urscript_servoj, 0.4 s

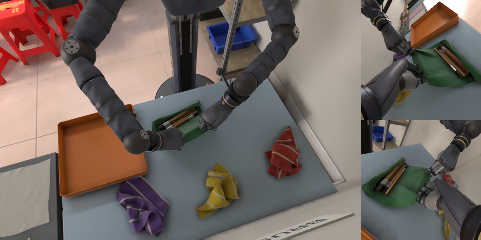R joints 70 43 -88 65 120 -70 -93, 549 -238 107, 0 0 -100, -24 97 0, 0, tips 17 55 122, 23 70 125, 6 63 124, -10 43 56, -22 42 51. L joints 48 13 -62 83 60 -63 -21, 510 -77 107, 0 0 -100, -24 97 0, 0, tips 14 -50 123, 24 -60 125, 6 -64 125, -10 -43 56, -22 -42 51. Torso joints 765. Base. Camera 829 -262 847, -44 10 -89, 28 96 -3
servoj([1.2135, 0.7531, -1.5391, 1.1430, 2.1028, -1.2258, -1.6275]) # right
rq_move(255) # right
set_thumb([0.017, 0.055, 0.122]) # right
set_index([0.023, 0.070, 0.125]) # right
set_middle([0.006, 0.063, 0.124]) # right
set_ring([-0.010, 0.043, 0.056]) # right
set_little([-0.022, 0.042, 0.051]) # right
servoj([0.8353, 0.2193, -1.0858, 1.4479, 1.0422, -1.0966, -0.3720]) # left
rq_move(255) # left
set_thumb([0.014, -0.050, 0.123]) # left
set_index([0.024, -0.060, 0.125]) # left
set_middle([0.006, -0.064, 0.125]) # left
set_ring([-0.010, -0.043, 0.056]) # left
set_little([-0.022, -0.042, 0.051]) # left
set_torso([0.765])
set_base([0.000, 0.000, 0.0000])

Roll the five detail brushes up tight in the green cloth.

servoj([1.1880, 0.6725, -1.5260, 1.0045, 2.1036, -1.2411, -1.6891]) # right
set_thumb([0.016, 0.060, 0.119]) # right
set_index([0.024, 0.069, 0.124]) # right
set_middle([0.006, 0.058, 0.122]) # right
set_ring([-0.010, 0.042, 0.056]) # right
servoj([0.8335, 0.1990, -1.0813, 1.3478, 1.0695, -1.0562, -0.4553]) # left
set_thumb([0.017, -0.062, 0.119]) # left
set_index([0.023, -0.053, 0.123]) # left
set_middle([0.006, -0.058, 0.122]) # left
set_little([-0.021, -0.041, 0.051]) # left
set_base([0.000, 0.000, -0.0002])
